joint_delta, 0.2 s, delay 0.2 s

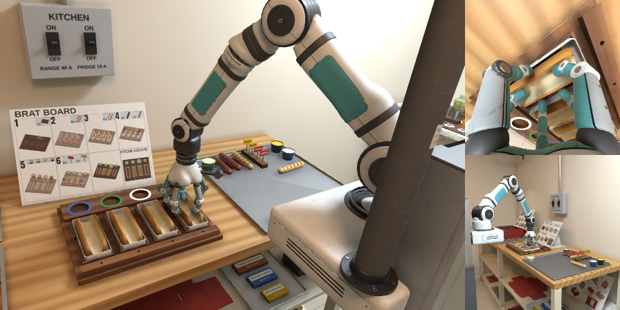R joints -25 42 104 0 34 -65, 535 226 60, 0 0 -100, 0 100 0, 65, tips 0 -41 147, 38 -12 147, 24 32 147, -24 33 147, -38 -12 147. Torso joints 762. Base. Camera -286 631 688, 74 -51 -44, -53 -84 9

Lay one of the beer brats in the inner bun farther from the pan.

R500464507500530500501t500500500i500500500m500500500r500500500l500500500 B500500500
